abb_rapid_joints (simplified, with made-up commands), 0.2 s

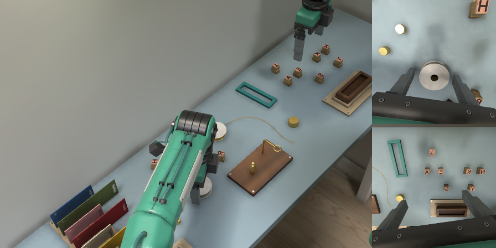R joints 101 63 -88 118 -80 98 -124, 490 -307 956, 0 0 -100, 0 -100 0, 110. L joints 91 39 -97 110 88 -83 95, 534 141 820, 0 0 -100, 39 -92 0, 76. Torso joints 508. Camera 131 640 1785, 42 -50 -76, -81 -58 -7
T_ROB_R: MoveAbsJ [101.4,63.2,-87.7,118.1,-79.6,98.4,-124.1], v10, fine, tool0;
T_ROB_R: g_MoveTo 110.0;
T_ROB_L: MoveAbsJ [91.3,38.7,-97.4,110.3,88.2,-83.2,94.8], v10, fine, tool0;
T_ROB_L: g_MoveTo 76.0;
Set_torso [507.6];

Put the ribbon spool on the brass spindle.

T_ROB_L: MoveAbsJ [90.9,38.6,-97.6,110.3,87.7,-82.8,94.9], v30, fine, tool0;
